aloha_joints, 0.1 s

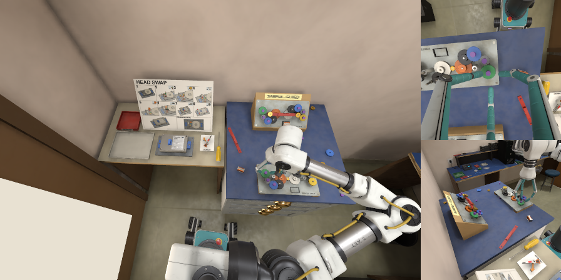R joints 103 63 -81 137 105 -98 16, 427 -220 89, 0 0 -100, 50 86 -1, 43, tips 0 -28 199, 24 14 199, -24 14 200. Torso joints 297. Base. Camera 109 -1 908, 47 7 -88, 13 -99 -1
[1.800, 1.094, -1.422, 2.398, 1.826, -1.719, 0.282, 0.25, 0.000, -0.028, 0.199, 0.024, 0.014, 0.199, -0.024, 0.014, 0.200, 0.297, 0.000, 0.000, 0.000]

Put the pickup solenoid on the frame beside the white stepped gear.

[1.839, 0.931, -1.504, 2.380, 1.809, -1.648, 0.294, 0.25, 0.000, -0.028, 0.199, 0.024, 0.014, 0.199, -0.025, 0.014, 0.199, 0.298, 0.000, 0.000, 0.000]
